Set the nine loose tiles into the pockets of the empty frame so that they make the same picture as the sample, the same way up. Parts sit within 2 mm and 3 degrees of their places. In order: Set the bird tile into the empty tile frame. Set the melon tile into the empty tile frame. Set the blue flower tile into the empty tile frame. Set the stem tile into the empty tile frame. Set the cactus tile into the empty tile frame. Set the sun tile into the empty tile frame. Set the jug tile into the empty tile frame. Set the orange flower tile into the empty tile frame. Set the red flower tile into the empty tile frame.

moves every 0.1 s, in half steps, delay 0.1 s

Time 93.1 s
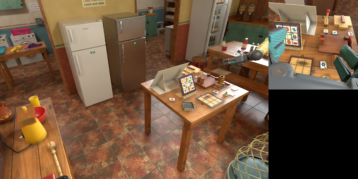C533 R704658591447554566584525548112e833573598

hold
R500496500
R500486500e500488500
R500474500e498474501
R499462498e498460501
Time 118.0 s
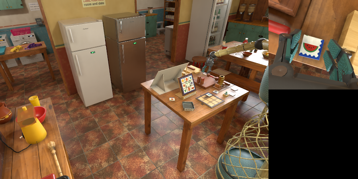C533 R721746721466591475442500582063e826642667

R499498498500500500460
R500500500500500500460
R499500498500500500490
R499500498500500500490
R499500498500500500490
hold
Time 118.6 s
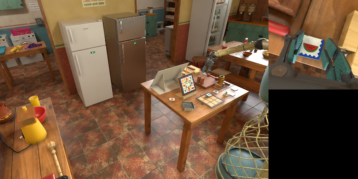C533 R721746721466591475442500582051e825642667

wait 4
R499480498
R496456497503502501500
R482426492511512499500
R465406483519524496500
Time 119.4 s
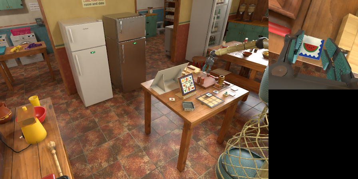C533 R719738721465591480445498584051e829636667

R453396478525534495500
R448396472528538496500
R448404465526540497500
R451412457521540497500e493428499
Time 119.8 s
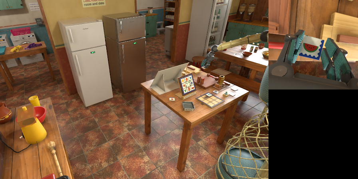C533 R708714714467594511473479594051e832617668

R455426436518540499500
R458438416513542499500
R466460398506538503500
R471478388500534504500e482486501
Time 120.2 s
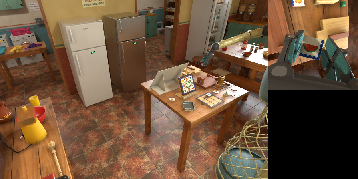C533 R700703699471592527498471596051e829606667

R479494385495530507500
R481498384493528508500
R482500382491526508500
R483500379489524509500
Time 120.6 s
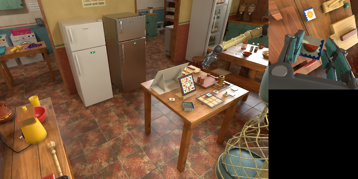C533 R696702674471591530520475595051e824606668

R482500382489524509500e472514504
R484502381486524508500e463518504
R484504381486522508500e459516505
R483502384487522510500e458520503
